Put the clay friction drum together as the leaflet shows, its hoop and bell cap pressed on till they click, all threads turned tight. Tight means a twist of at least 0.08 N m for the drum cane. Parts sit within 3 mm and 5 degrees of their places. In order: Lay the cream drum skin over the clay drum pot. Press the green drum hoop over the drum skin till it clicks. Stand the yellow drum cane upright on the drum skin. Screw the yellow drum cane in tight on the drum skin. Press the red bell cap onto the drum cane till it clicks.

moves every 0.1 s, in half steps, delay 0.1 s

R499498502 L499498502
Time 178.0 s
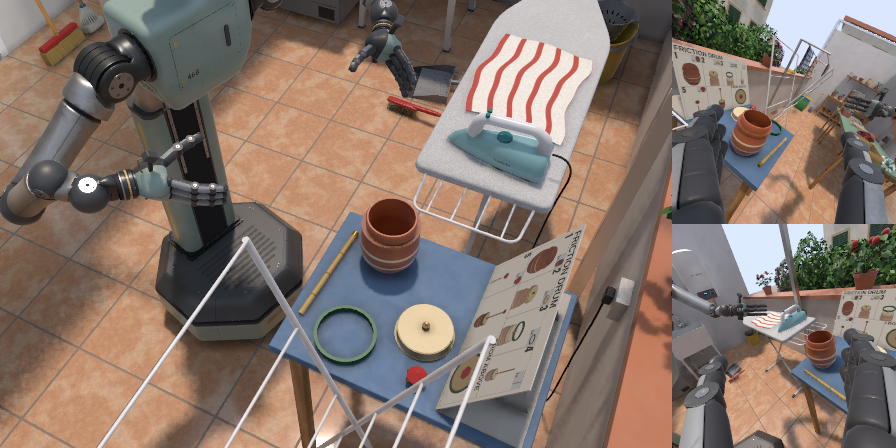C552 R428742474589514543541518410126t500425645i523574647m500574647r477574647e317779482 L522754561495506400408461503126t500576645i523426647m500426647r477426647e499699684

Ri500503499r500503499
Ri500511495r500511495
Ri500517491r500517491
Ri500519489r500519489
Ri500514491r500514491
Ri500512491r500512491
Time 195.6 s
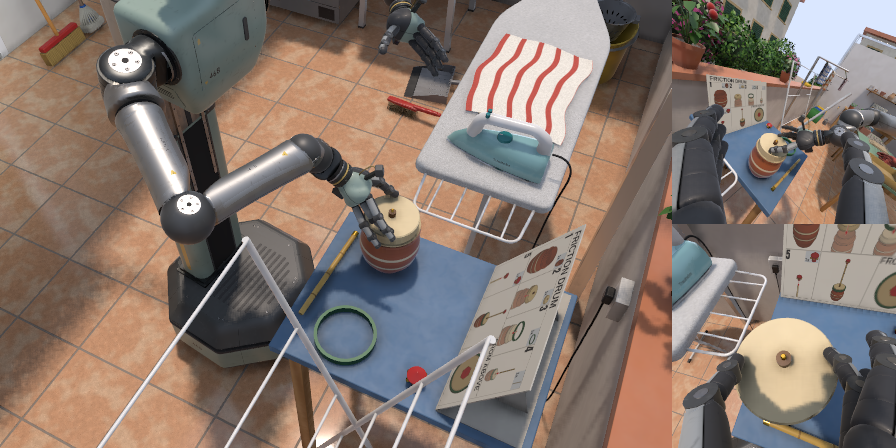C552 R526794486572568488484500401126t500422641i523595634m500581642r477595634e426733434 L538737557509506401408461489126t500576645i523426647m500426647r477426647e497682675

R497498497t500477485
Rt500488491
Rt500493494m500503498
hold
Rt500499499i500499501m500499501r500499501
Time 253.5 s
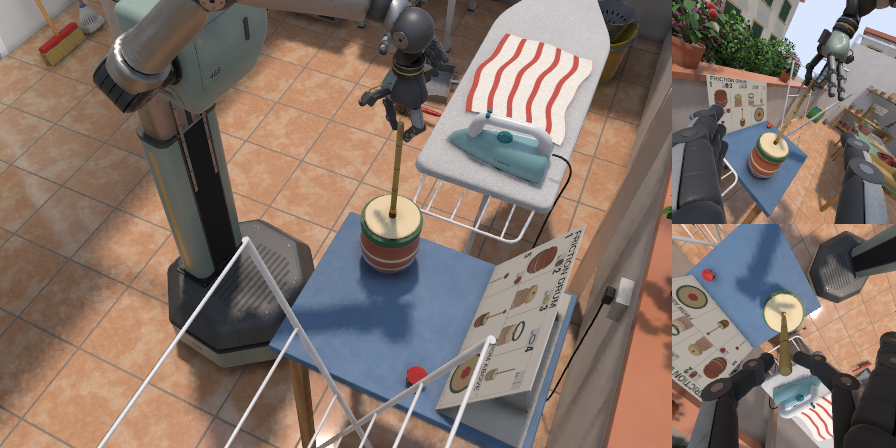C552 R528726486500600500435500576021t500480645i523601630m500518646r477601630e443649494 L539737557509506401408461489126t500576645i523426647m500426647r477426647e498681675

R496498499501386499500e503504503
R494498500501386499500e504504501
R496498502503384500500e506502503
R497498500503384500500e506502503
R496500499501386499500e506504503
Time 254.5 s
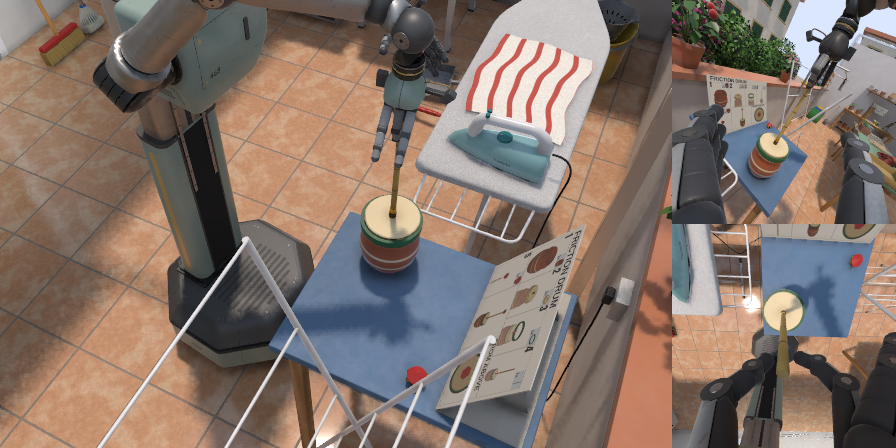C552 R528726486500600500484500401022t500479645i523603629m500518646r477602629e443649495 L538737557509506401408461489126t500576645i523426647m500426647r477426647e498682675

R496498499500458500500
hold
R496498499500498500500
hold
hold
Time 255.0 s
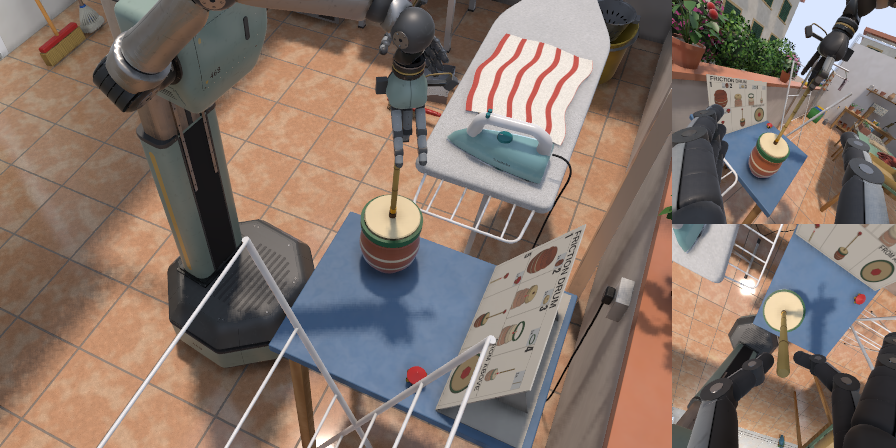C552 R528726486500600500511500401022t500479645i523603629m500518646r477602629e444649495 L539737557509506401408461489126t500576645i523426647m500426647r477426647e498681675

Rt500501500m500499500
R497500500t500505500m500495500
R497500500500502500500
Rm500495500
R496498499500502500500t500505500m500495500
Rm500495500
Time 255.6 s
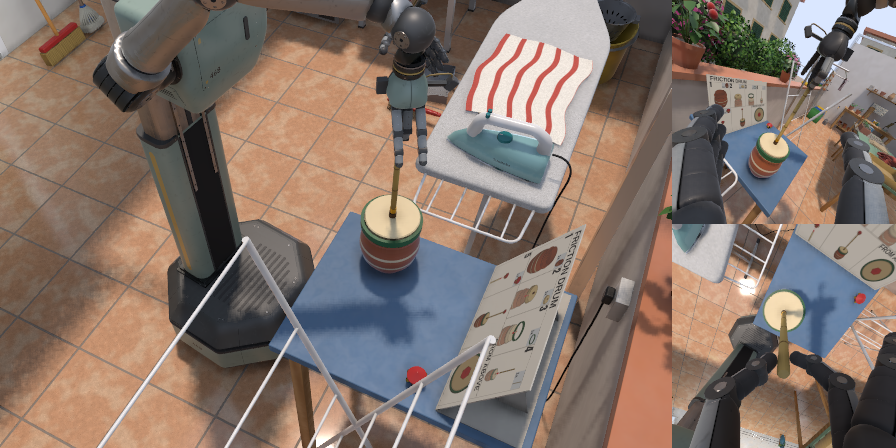C552 R528726486500600500510500401013t500483645i523603629m500514647r477602629e444649495 L539737557509506401408461489126t500576645i523426647m500426647r477426647e498681675

R496498499501504499500t500500501m500499500
R496500499501508499500t500507497i500498501m500488495r500498502
R496504499500514500500t500515493i500496504m500477488r500494505
R497504500500520500500t500521489i500494505m500470482
R497504500500528500500i500494505m500472484r500494505
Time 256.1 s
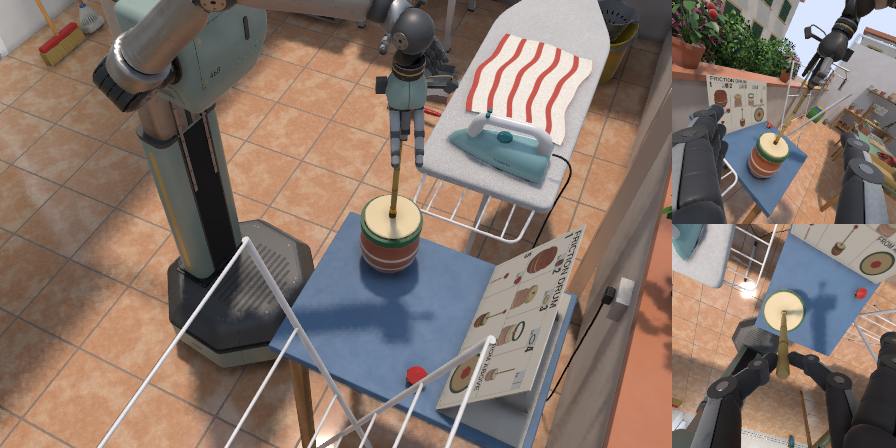C552 R528726486500600500502500400008t500486645i523600631m500511646r477599632e444650494 L538737557509506401408461489126t500576645i523426647m500426647r477426647e498681675

R497502500499538499500i500494505m500471484r500494505
R496502499497566500500i500494505r500493505
R496502499499596501500t500519491i500493505r500493505
R497502500500608500500
R497502500499610499500r500495503
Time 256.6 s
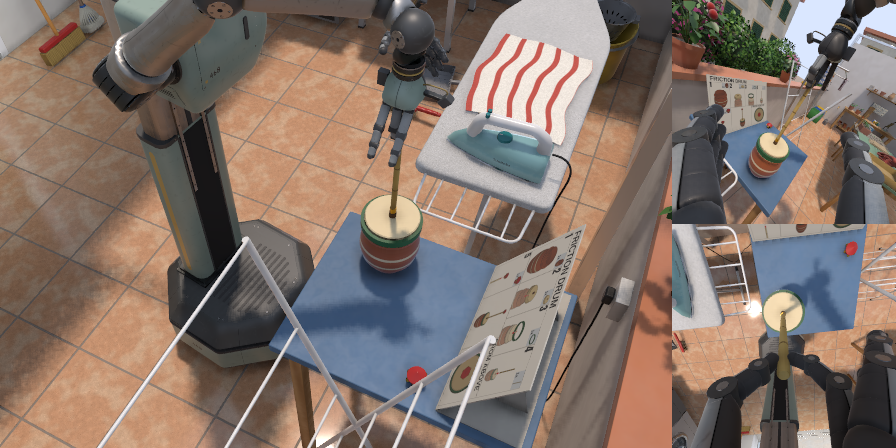C552 R528726486500600500444500417007t500486644i523591639m500511646r477590639e446652492 L538737557509506401408461489126t500576645i523426647m500426647r477426647e498681675

R497502500497610500500i500496502
R497502500499612501500i500496502r500496502
R497502500500610500500i500496503r500496502e514516500
R497502500499610499500i500495503r500496502e506506503
R496502499497610500500e504504504
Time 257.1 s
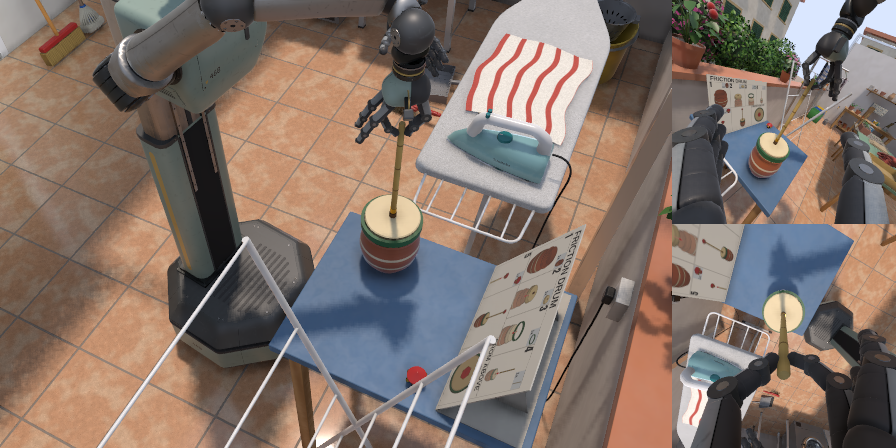C552 R528726486500600500400500507007t500486644i523586642m500511646r477584642e450657490 L539737557509506401408461489126t500576645i523426647m500426647r477426647e498682675

R496502499500612500500i500501499r500496502e509506503
R497502500500610500500i500501499e504504504
R499502499499612499500i500500499e504502504
R499502499497612500500e506504503
R497502500499612499500i500497501r500498500e507504501
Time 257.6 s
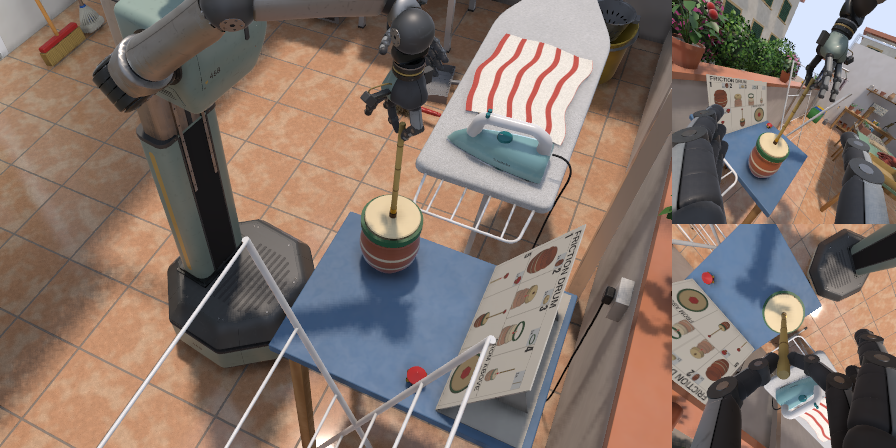C552 R528726486500600500465500594007t500486644i523582643m500511646r477580644e450657490 L538737557509506401408461489126t500576645i523426647m500426647r477426647e498681675

R497502500499610499500i500495502e503504503
R496502499499612499500e506504503
R497500497500612500500e506504503
R497500497500612500500e504502504
R497502497497610500500e504502504
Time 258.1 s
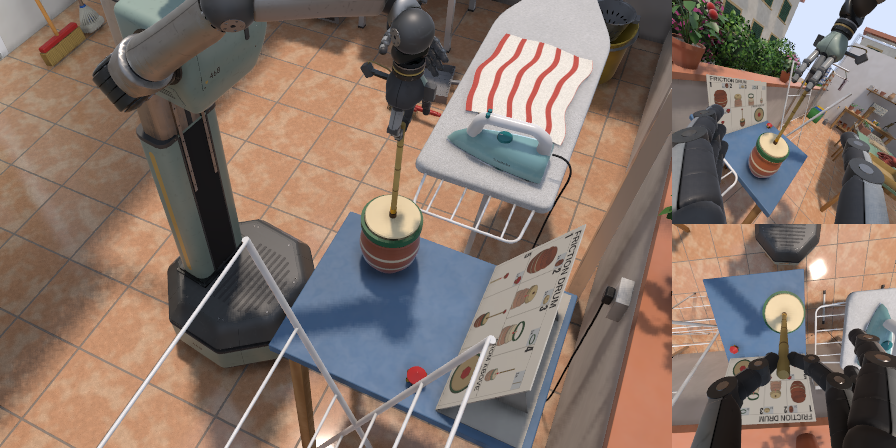C552 R528726486500600500564500577007t500486644i523578645m500511646r477578644e450657490 L538737557509506401408461489126t500576645i523426647m500426647r477426647e498682675

R496502499497610500500e506504503
R496500499499612499500e506506503
R496500499499608499500e503504503
R496500499499592499500e506504503
R497500497500572500500e507504504
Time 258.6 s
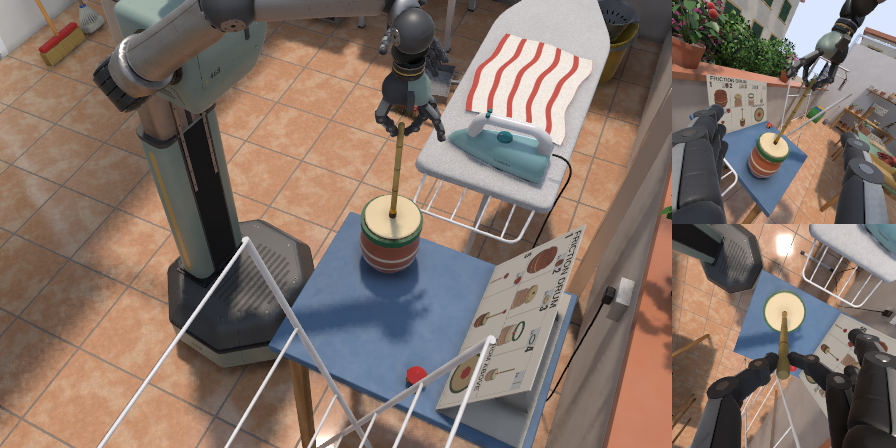C552 R528726487500600500600500497007t500486644i523578645m500511646r477578644e450657490 L538737557509506401408461489126t500576645i523426647m500426647r477426647e498682675

R497500497500540500500
R496500499500512500500
hold
hold
R496498499t500515493m500478489
R496496499500498500500t500505498m500492497
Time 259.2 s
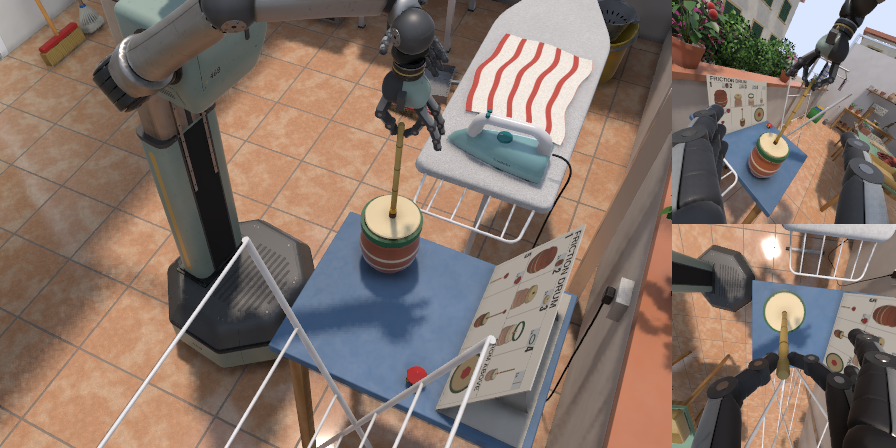C552 R528726487500600500596500472007t500486644i523578645m500511646r477578644e450657490 L538737557509506401408461489126t500576645i523426647m500426647r477426647e498681675

R496496499500494500500t500499500m500500501
R496496499500482500500m500501500
R496496499500444500500
R494498500501406499500t500500499m500501499
R494500500503390500500t500498499i500502499m500503499r500502499
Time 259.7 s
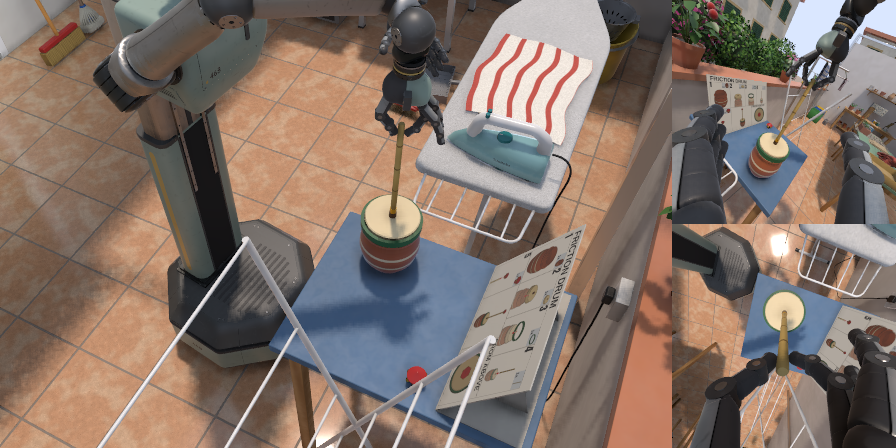C552 R528726486500600500600500502011t500484645i523578645m500513646r477578644e449656491 L539737557509506401408461489126t500576645i523426647m500426647r477426647e498681675

R496500499503386500500t500496500m500505500
R497500500501386499500t500496500m500504500e485480519
R496498502501386499500i500509495r500509496
R494498500503386500500i500513493m500502500r500515492e497496509
R494498500503386500500t500499501i500518489r500514492e507504501
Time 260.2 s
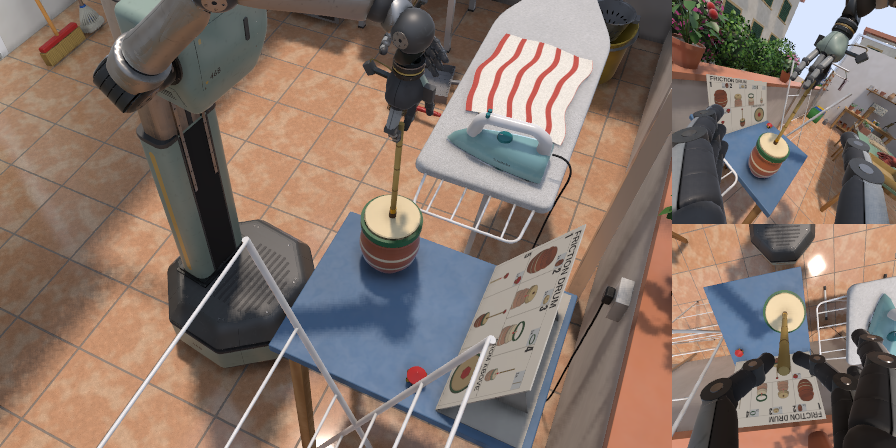C552 R528726486500600500545500589020t500480644i523582642m500517646r477584642e444650494 L539737557509506401408461489126t500576645i523426647m500426647r477426647e498682675

R497500500501384499500i500514491r500513491e507504501
R499498499501384499500i500511492r500510492e506504503
R497498500501386499500e506504503
R494498500501386499500i500504497e504500504
R494498500501386501500i500502498r500502498e504502504
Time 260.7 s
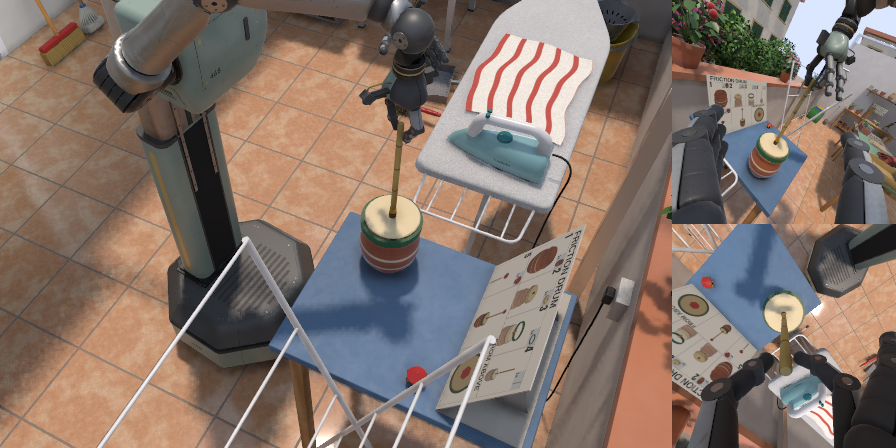C552 R528726486500600500433500574022t500479645i523601630m500519646r477601630e444650494 L539737557509506401408461489126t500576645i523426647m500426647r477426647e498681675

R496498499501386501500i500501499e507504504
R497500500501386499500r500501499e506506503
R499500499501386499500i500503497e504504501
R496498499501386499500e506502503
R494498500501384499500e504502504
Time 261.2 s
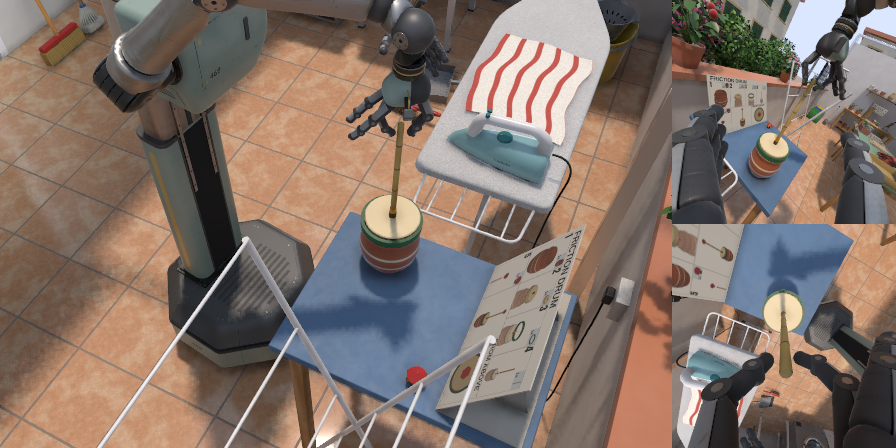C552 R528726486500600500403500475022t500479645i523600631m500519646r477602629e444650494 L539737557509506401408461489126t500576645i523426647m500426647r477426647e498681675

R494498500503384500500e504504504
R496498499501386501500e507504504
R497498500501386499500e506504503
R497500500501388499500e504504501
R496498499501406499500
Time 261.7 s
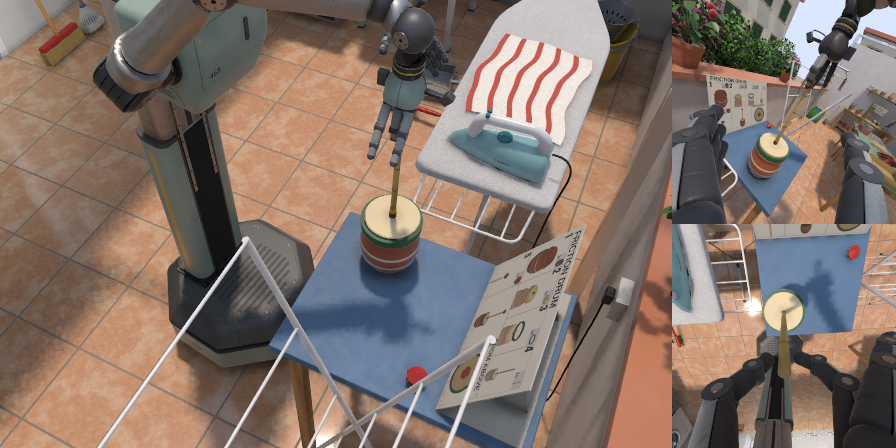C552 R528726487500600500467500406022t500479645i523600631m500519646r477602629e444650494 L539737557509506401408461489126t500576645i523426647m500426647r477426647e498681675

R496498499500428500500e507504501
R496498499500458500500
hold
hold
hold
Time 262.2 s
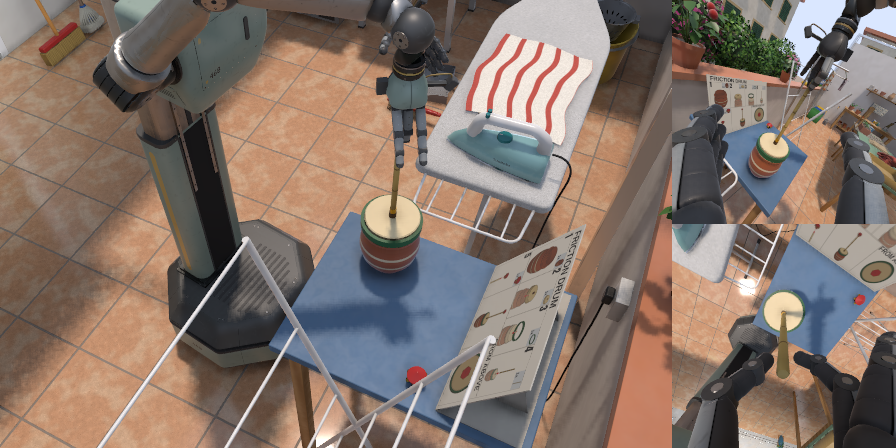C552 R528726486500600500511500401022t500479645i523600631m500519646r477602629e444650494 L539737557509506401408461489126t500576645i523426647m500426647r477426647e498681675

R494498500t500502500i500502498m500500501
Rt500506500m500496501
R494498500500502500500
Rt500506500m500495500
R496500499500502500500t500506500m500494500
Rt500506500m500494500
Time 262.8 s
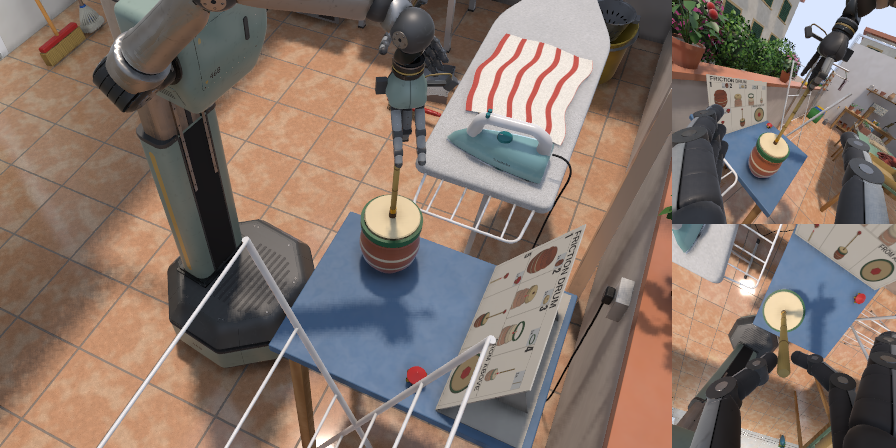C552 R528726486500600500510500401013t500484645i523600632m500515647r477602629e444650494 L538737557509506401408461489126t500576645i523426647m500426647r477426647e498681675

R496500499500504500500t500502499m500498499
R496500499500508500500t500509496i500501499m500487494r500498502
R497504500500514500500t500516492i500498501m500475487r500496504
R497504500500520500500t500521489i500495504m500469482r500494505
R496504499500526500500i500494504r500494505
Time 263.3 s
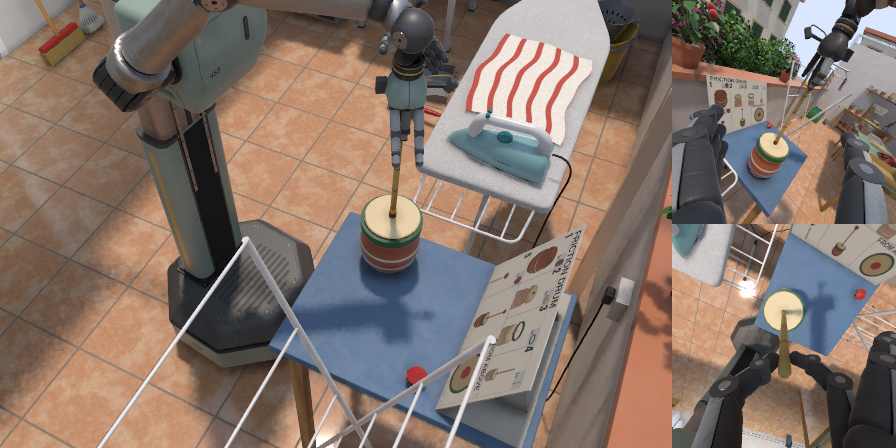C552 R528726487500600500502500400008t500487645i523597634m500512646r477600631e444650494 L538737557509506401408461489126t500576645i523426647m500426647r477426647e498681675

R497504497500538500500i500496503r500494505
R497502497499564499500i500497502r500494505
R497502497499590499500r500493505
R497502497499602499500
R497502497499604501500
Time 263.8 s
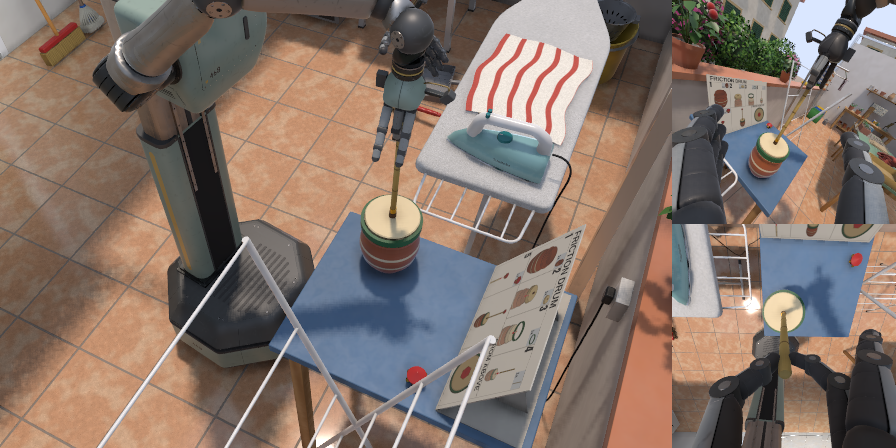C552 R528726487500600500456500410007t500488644i523588641m500512646r477592638e446652492 L538737557509506401408461489126t500576645i523426647m500426647r477426647e498682675

R496502499499602501500i500502499r500496502
R497502500499604499500r500495503
R496502499499602499500e511514497
R494502497500602500500r500495503e509504505
R496502499499602501500e506504508
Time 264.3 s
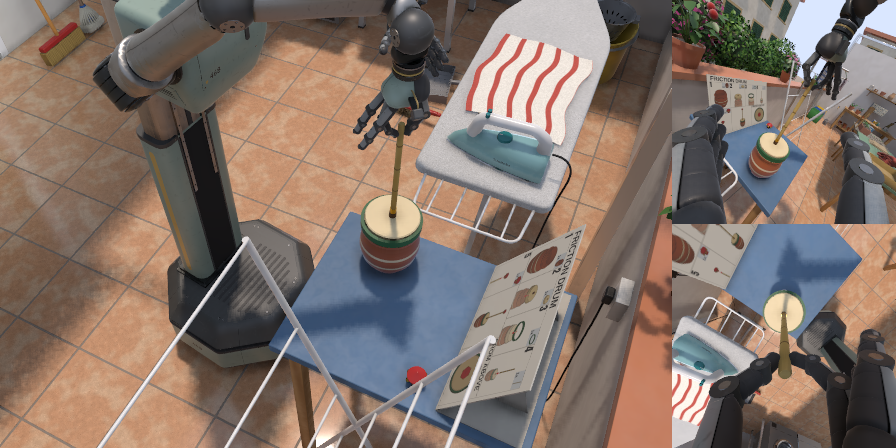C552 R528727486500600500401500486007t500488644i523588641m500512646r477585642e449656489 L539737557509506401408461489126t500576645i523426647m500426647r477426647e498682675

R497502500497604500500e506504506
R497502500499602499500e507506501
R496502499499600499500e504506501
R497502497500604500500e504504504
R496502499500602500500e504502504
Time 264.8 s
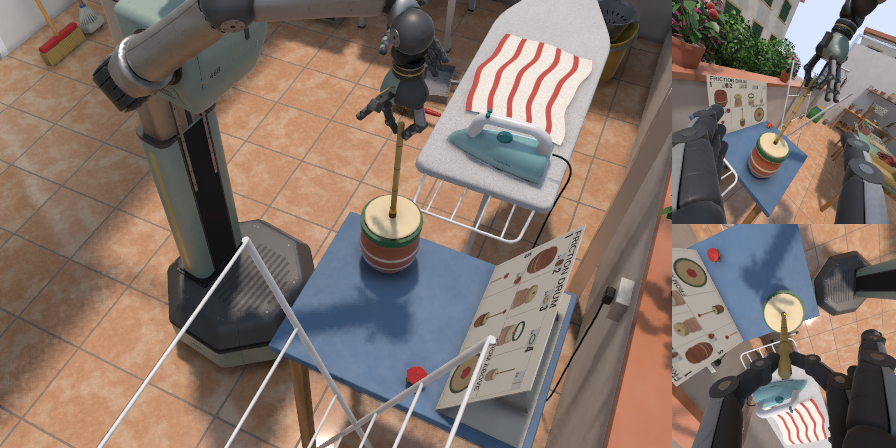C552 R528727487500600500440500580007t500488644i523589640m500512646r477582644e450657490 L538737557509506401408461489126t500576645i523426647m500426647r477426647e498682675

R496502499497602500500e506504503
R496502499497602500500e506504503
R497500500499604499500e504504501
R496500499499602499500e504504501
R497502497499600499500e506504503
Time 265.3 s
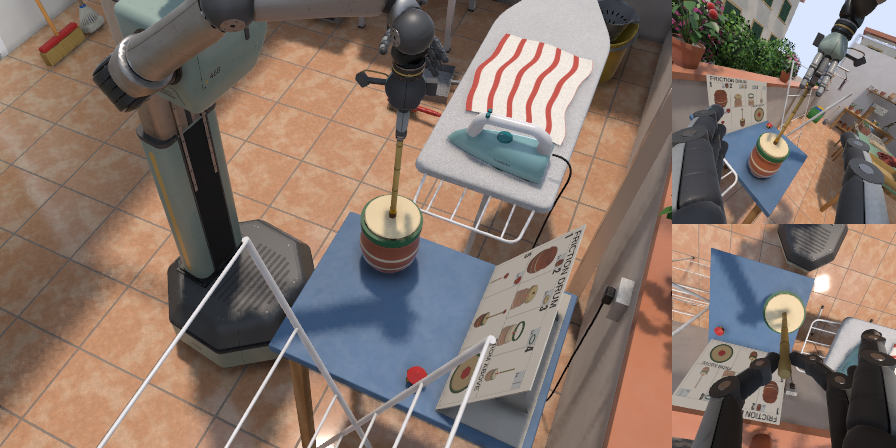C552 R528727487500600500531500595007t500488644i523589640m500512646r477582644e450657490 L539737557509506401408461489126t500576645i523426647m500426647r477426647e498682675

R499502499500602500500e504502504
R496500499500602500500e504502504
R496502499497602500500e504504504
R496502499497602500500e504504504
R496500499499598499500e506502503
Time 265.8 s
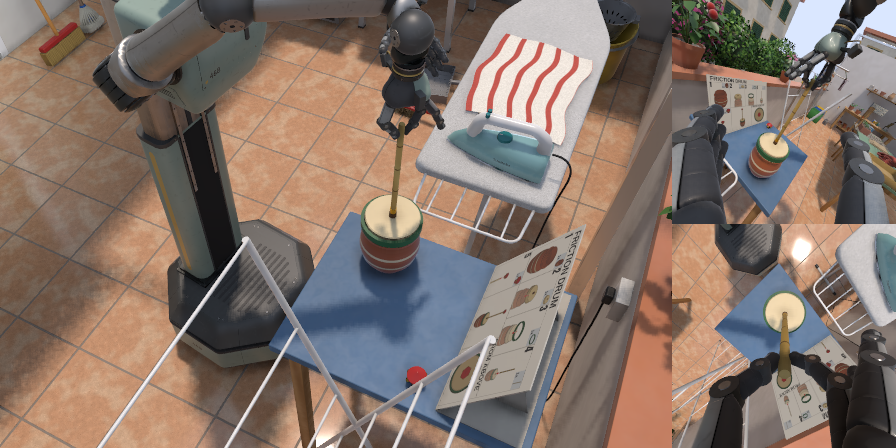C552 R528727486500600500593500537007t500488644i523589640m500512646r477582644e450657490 L538737557509506401408461489126t500576645i523426647m500426647r477426647e498682675

R497500497500584500500
R497500497500566500500e507506504
R497500500500536500500
R496500502500512500500
hold
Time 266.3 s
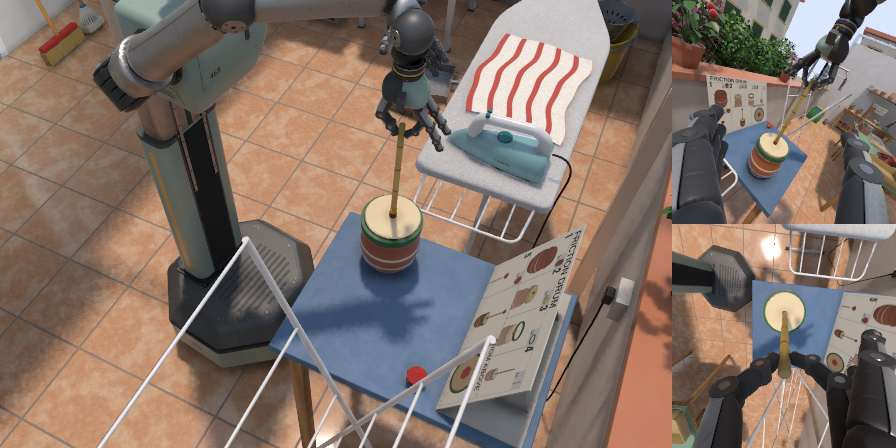C552 R528727487500600500595500470007t500488644i523589640m500512646r477582644e450657490 L539737557509506401408461489126t500576645i523426647m500426647r477426647e498681675

hold
R496498499t500515493m500476488
R496496499500498500500t500505498m500491497
R496496499500494500500t500499500m500500501
R496496499500482500500m500501500
R496496499500444500500t500500499
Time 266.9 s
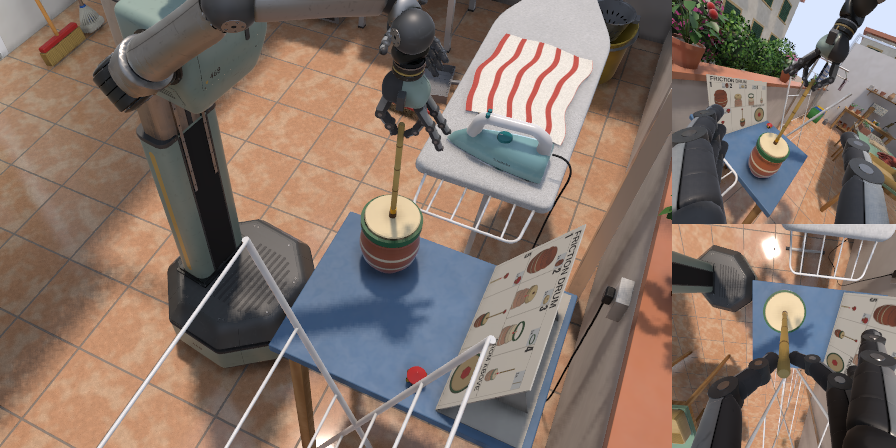C552 R528726486500600500597500476011t500485645i523589640m500513647r477582644e450656490 L539737557509506401408461489126t500576645i523426647m500426647r477426647e498681675

R496498499501406499500t500500499m500501499
R494498500503388500500t500498499m500503499e483478515
R496498499503386500500t500495500i500505497m500506500r500507496
R496500499501386499500t500494500i500507495r500512493
R496500502501386499500t500496500i500506496m500503500r500515490
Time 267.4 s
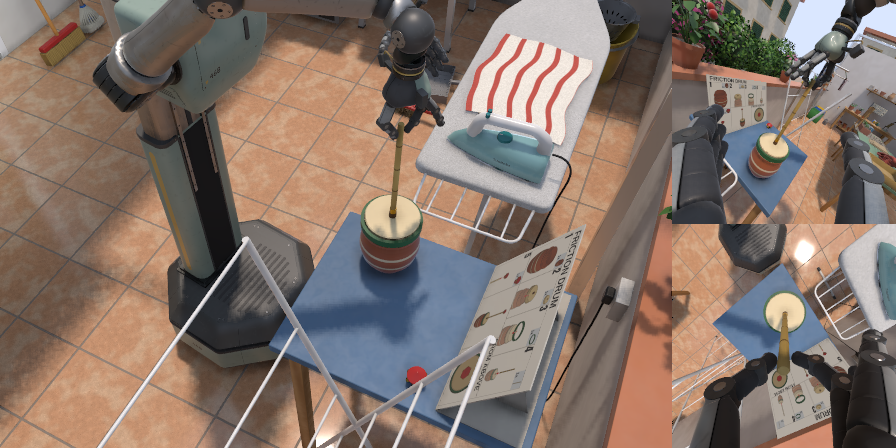C552 R528726486500600500572500569019t500481645i523591638m500518646r477587641e445651493 L538737557509506401408461489126t500576645i523426647m500426647r477426647e498681675

R496498499503386500500t500498500i500509492m500501500r500513490
R496498499503386500500i500508493r500510492e502500507
R497498500501386499500i500507494e504506501
R497500500501386499500i500505496r500504497e507506501
R496500499500384500500e506504503
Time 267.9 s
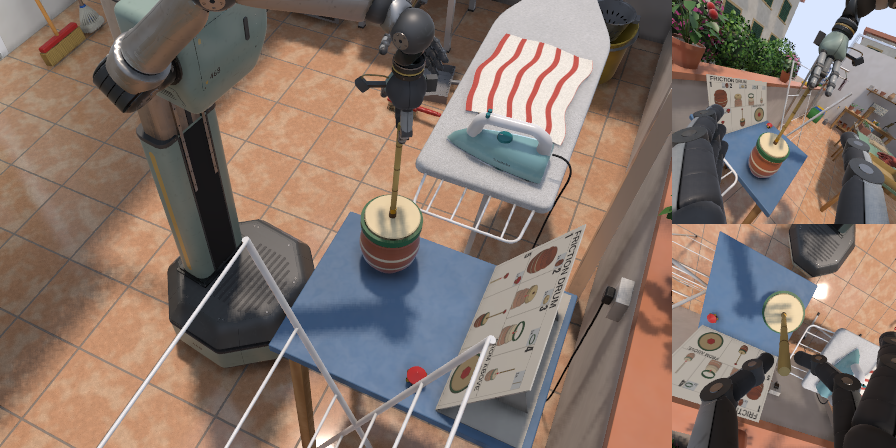C552 R528726486500600500472500596022t500479645i523602630m500519646r477602630e444650494 L539737557509506401408461489126t500576645i523426647m500426647r477426647e498682675

R496498499501384499500
R496498502503384500500r500501499e506502503
R494498500501384501500e508508500
R497500500501386499500e507506501
R499500499501384499500r500502498e503504503
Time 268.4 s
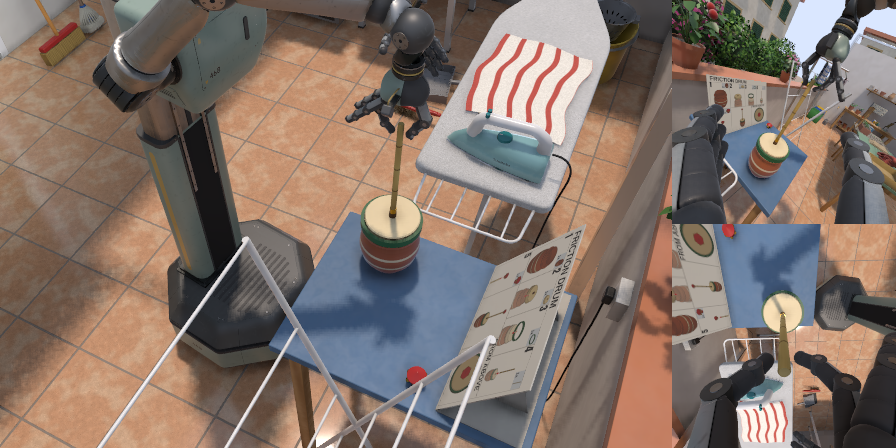C552 R528726487500600500405500530022t500479645i523603629m500519646r477601631e444649494 L538737557509506401408461489126t500576645i523426647m500426647r477426647e498681675

R496498499501384499500e504502504
R494498500501384499500e506502503
R494498500503384500500e506504503
R496498499501384501500e507504504
R497498500501384499500e506504503
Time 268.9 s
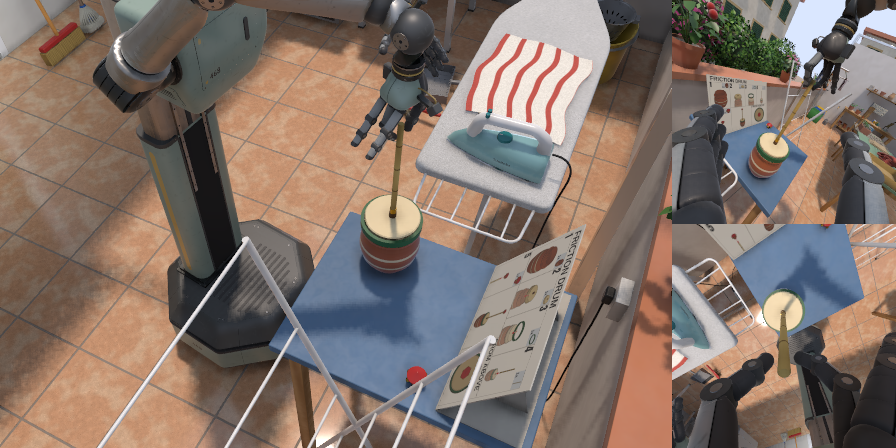C552 R528726486500600500430500429022t500479645i523603629m500519646r477601631e443649494 L538737557509506401408461489126t500576645i523426647m500426647r477426647e498681675

R497500500501388499500e504504501
R496498499501404499500e506506500
R496498499500424500500
R496498499500458500500e508506500
hold
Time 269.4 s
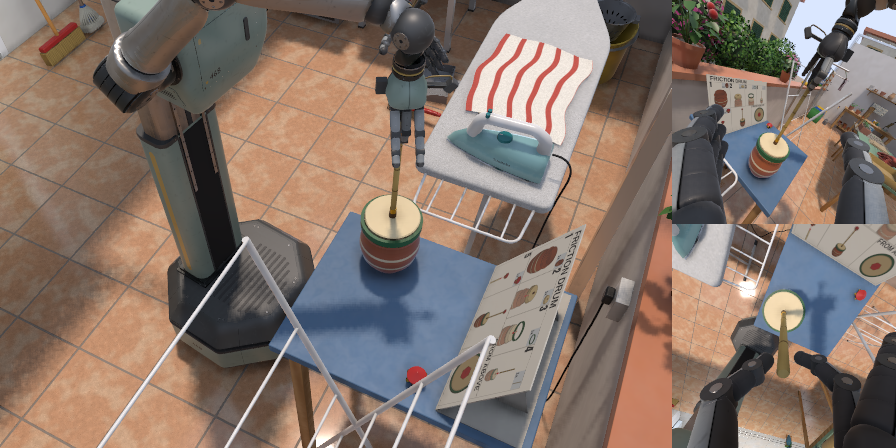C552 R528726486500600499510499400022t500479645i523603629m500519646r477601631e443649495 L538737557509506401408461489126t500576645i523426647m500426647r477426647e497682675

hold
hold
Rt500501500m500499500r500502498
Rt500504500m500496500
R497498500
R497500500500502500500t500504500m500496500
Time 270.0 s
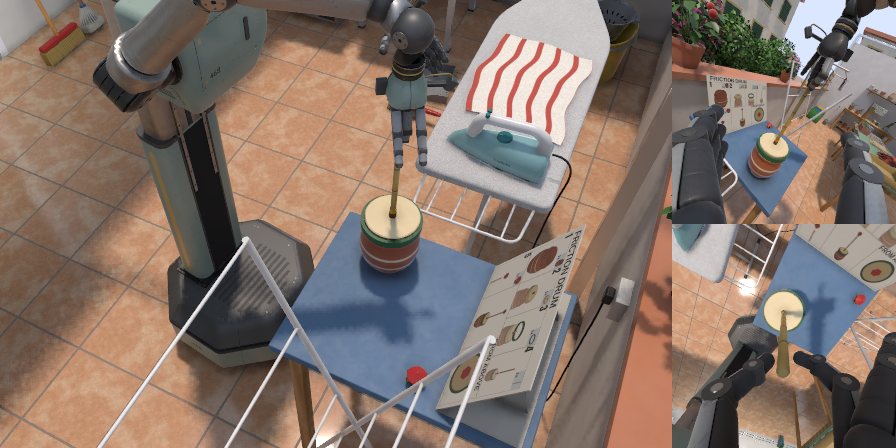C552 R528726486500600500511500401019t500481645i523603629m500517646r477601631e444650494 L538737557509506401408461489126t500576645i523426647m500426647r477426647e498681675

Rt500504500m500496500
R496498499500502500500t500504500m500496500
R496498499500504500500t500504500m500496500
R496502499500508500500t500499500m500499500
R497504500500514500500t500510496i500498501m500484493r500501499
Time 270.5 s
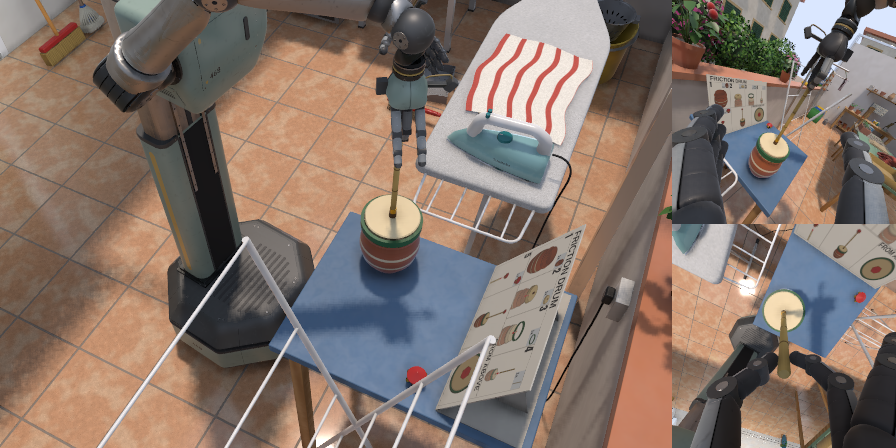C552 R528726486499600500507500400011t500485645i523603629m500513647r477600631e444650494 L538737557509506401408461489126t500576645i523426647m500426647r477426647e498681675

R497506500500520500500t500520490i500495504m500470483r500498502
R496506499500526500500t500527485i500494505m500462474r500495504
R496504499499538499500i500494505r500493505
R496504499499564499500t500526486i500494505r500493505
R496502499500586500500i500494505m500463476r500493505
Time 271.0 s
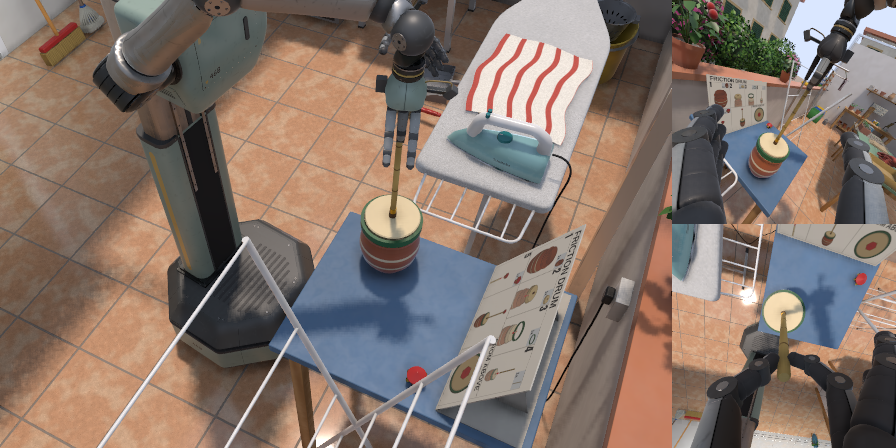C552 R528727486500600499481499402006t500487644i523596635m500511645r477594636e445651493 L538737557509506401408461489126t500576645i523426647m500426647r477426647e498681675

R496502499500598500500i500493505r500493504
R497502500497600500500i500493504r500493504
R497502500497598500500i500496502r500494503
R497502500500600500500i500496502r500494503
R496502499500600500500i500494503r500494503e515518495
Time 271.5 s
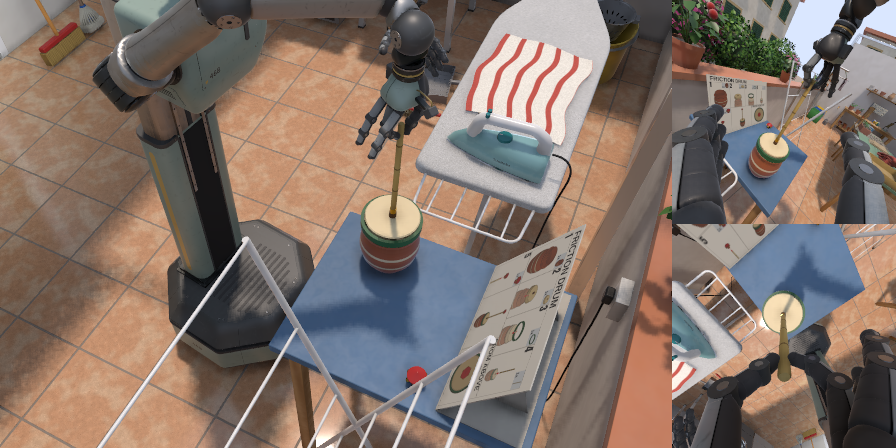C552 R528727486500600500411500455006t500487644i523587640m500511645r477585642e449655490 L538737557509506401408461489126t500576645i523426647m500426647r477426647e498681675

R496502499499600501500i500493504r500494503e507508504
R497502500497600500500e504504504
R497502500499600499500i500495502r500497501e506506500
R497502500499600499500e506506500
R496502499500600500500e506504503
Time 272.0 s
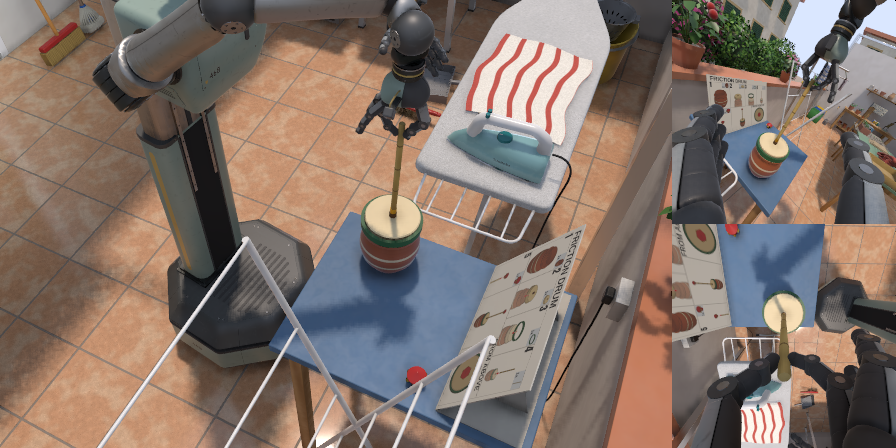C552 R528727486500600500415500553006t500487644i523579645m500511645r477577645e450657489 L538737557509506401408461489126t500576645i523426647m500426647r477426647e498682675

R496502499500600500500e504504504
R496502499497598500500e504504504
R497502500497600500500e504502504
R497502500499600499500e503502503
R496502499500598500500e503504503
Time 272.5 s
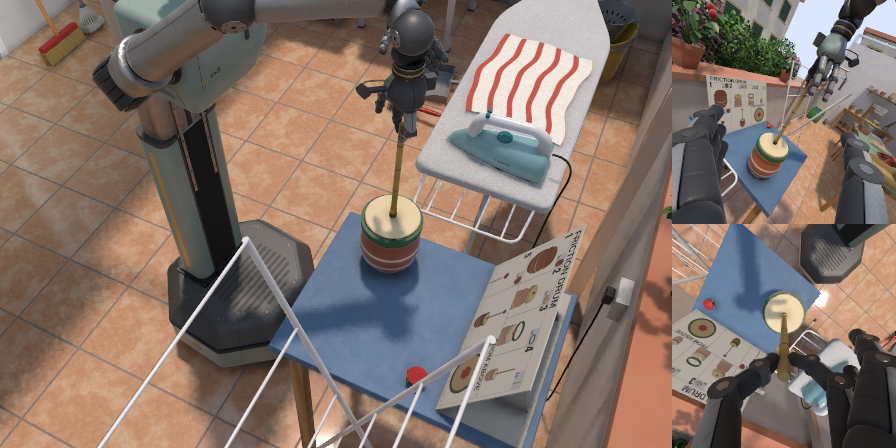C552 R528727487500600500494500600006t500487644i523578645m500511645r477577645e450657489 L538737557509506401408461489126t500576645i523426647m500426647r477426647e498682675

R497502497500596500500e504504504
R497502497499582499500
R496502499497564500500e506504503
R496502499500536500500
R497502500500512500500
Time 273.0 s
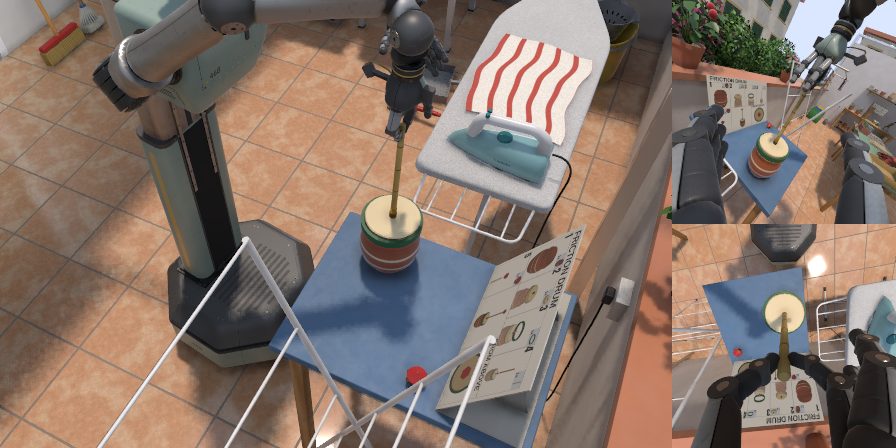C552 R528727487500600500556500583006t500487644i523578645m500511645r477577645e450657489 L538737557509506401408461489126t500576645i523426647m500426647r477426647e498681675

hold
hold
R497504497500502500500
R497506497500508500500
R496508499500514500500
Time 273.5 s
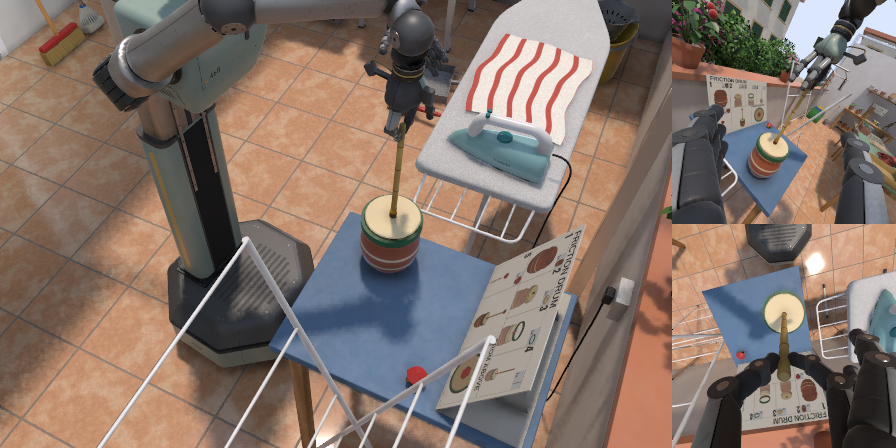C552 R528727487500600500560500580006t500487644i523578645m500511645r477577645e450657488 L538737557509506401408461489126t500576645i523426647m500426647r477426647e498681675

R496508499499522501500e503502506
R497508497499540501500e504504507
R499508499499556501500e506508503
R499508499500566500500e506508500
R497508497499566501500e504506501
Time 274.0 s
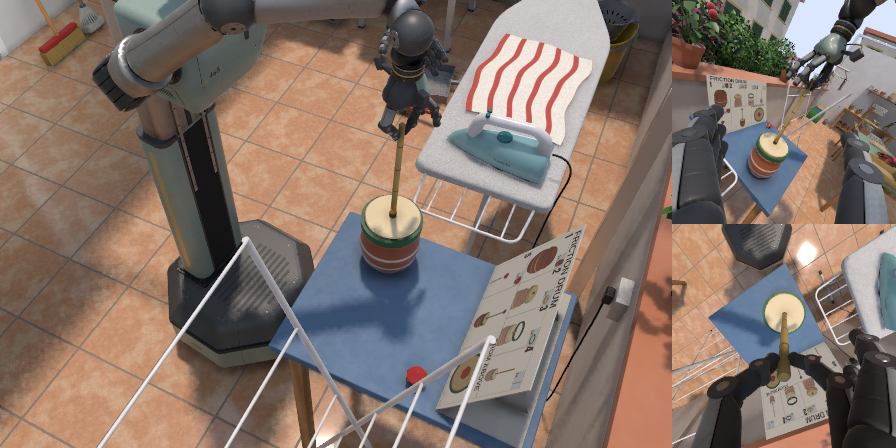C552 R528728487500600500584500555006t500487644i523578645m500511645r477577645e450657489 L538737557509506401408461489126t500576645i523426647m500426647r477426647e498682675

R497508497499568501500e503506503
R497508497499568501500e504506501
R497508497500566500500e504506498
R497508497500566500500e503504500
R497508497499568501500e504508501
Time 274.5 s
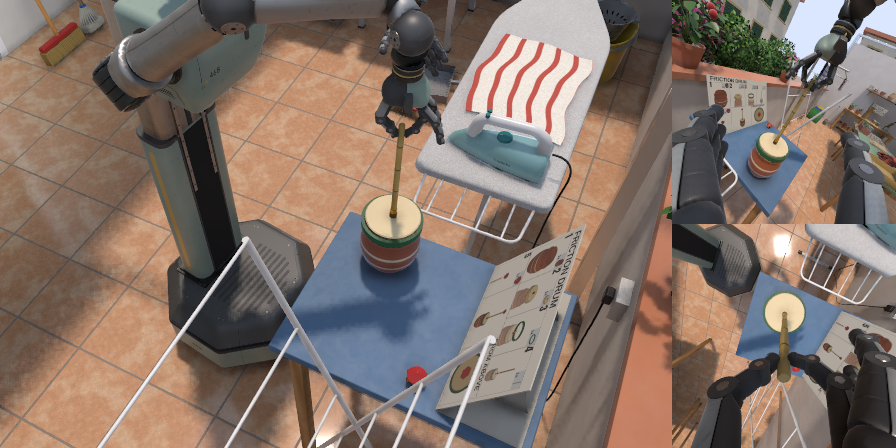C552 R528728487500600500600500494006t500487644i523578645m500511645r477577645e450657489 L538737557509506401408461489126t500576645i523426647m500426647r477426647e498682675

R494508497499564501500e508508500
R494506500500544500500e506506500
R493506499500524500500
R493506499499516501500
R496500499500514500500m500471481
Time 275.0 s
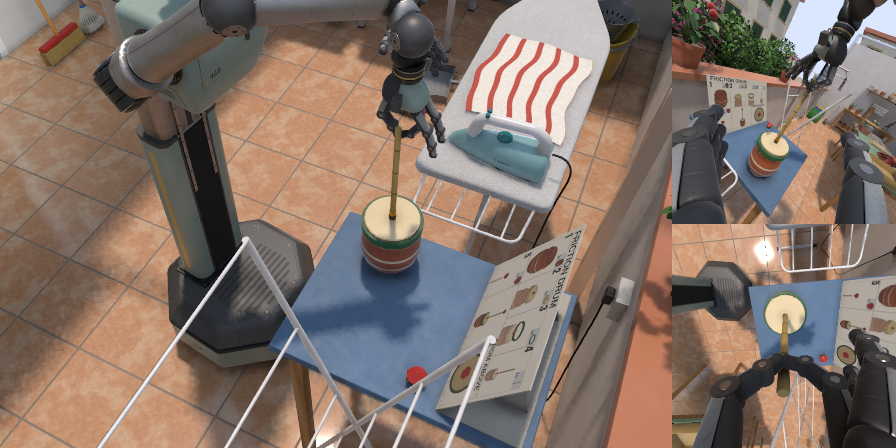C552 R528729487500600500589500454000t500492642i523578645m500503642r477577645e450658488 L539737557509506401408461489126t500576645i523426647m500426647r477426647e498682675

R496498499500512500500t500516492i500498501m500477487r500499501
R494498497500512500500t500497503i500525484m500506505r500525484
Rt500499503m500503505
hold
Rt500503501m500498501
